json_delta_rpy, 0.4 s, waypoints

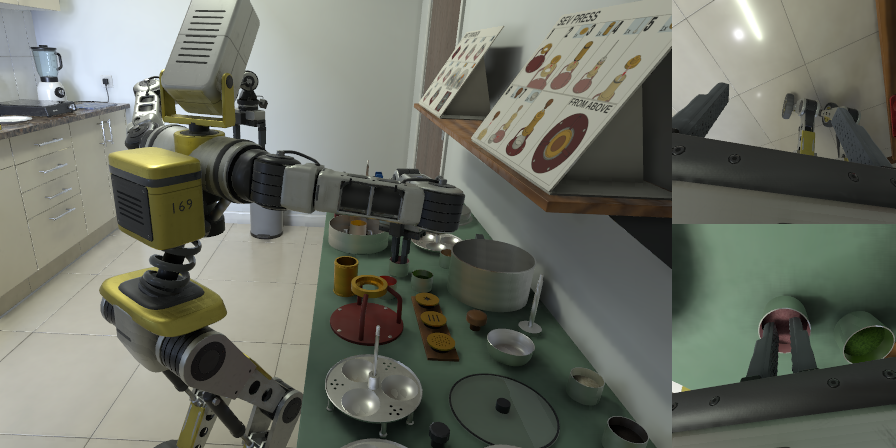R 421 -287 41, 0 0 -100, 9 -100 0, 14. L 452 330 235, 0 0 -100, 0 -100 0, 110. Base. Camera -513 -813 534, 73 58 -36, 63 -77 4

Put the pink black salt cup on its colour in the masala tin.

{"right": {"position": {"x": -0.5, "y": -0.2, "z": -2.6}, "rotation": {"roll": 0.0, "pitch": -0.1, "yaw": -0.1}, "grip": 0.26}, "left": {"position": {"x": -0.1, "y": 0.0, "z": 0.0}}}
